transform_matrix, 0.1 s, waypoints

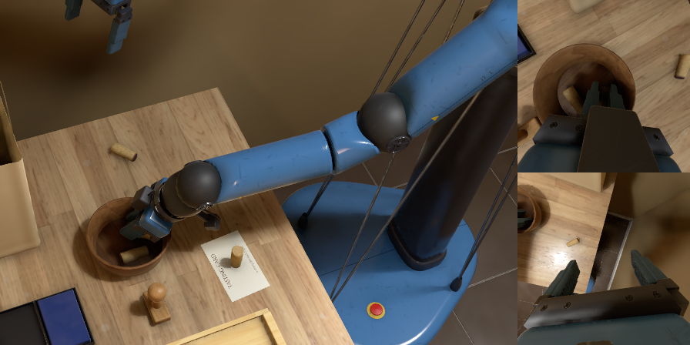R 676 -217 234, 24 3 -97, 44 -89 8, 94. L 709 75 30, 40 -34 -85, -65 -76 0, 20. Camera 955 859 1359, -31 -50 -81, -91 41 10
right matrix: 0.866 0.439 0.240 0.676 0.446 -0.895 0.029 -0.217 0.227 0.082 -0.970 0.234; gripper: 0.094
left matrix: 0.647 -0.649 0.401 0.709 -0.550 -0.761 -0.344 0.075 0.528 0.002 -0.849 0.030; gripper: 0.020

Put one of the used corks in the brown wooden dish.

right matrix: 0.866 0.439 0.240 0.676 0.446 -0.895 0.029 -0.216 0.227 0.082 -0.970 0.234
left matrix: 0.642 -0.654 0.400 0.709 -0.555 -0.756 -0.346 0.075 0.529 0.000 -0.849 0.030; gripper: 0.028
